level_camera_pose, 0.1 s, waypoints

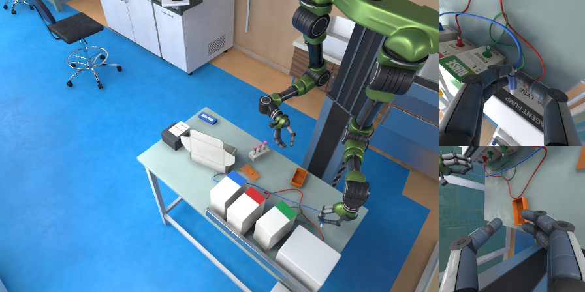R 341 1161 977, 26 64 -72, -64 67 38, 30, tips 0 -24 145, 12 23 147, -12 23 146. L 452 1203 589, -50 85 13, 74 50 -45, 7, tips 0 14 144, 12 -9 146, -12 -11 147. Base. Camera 2206, 0 77 64, 100 0 0
R585790494526564428436567538030t500500500i500500500m500500500 L613801397450585513574550455007t500500500i500500500m500500500 B500500500

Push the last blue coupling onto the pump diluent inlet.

R585790495526564428436567538031 L618805392442580518566558452000t500474486i500519490m500522489
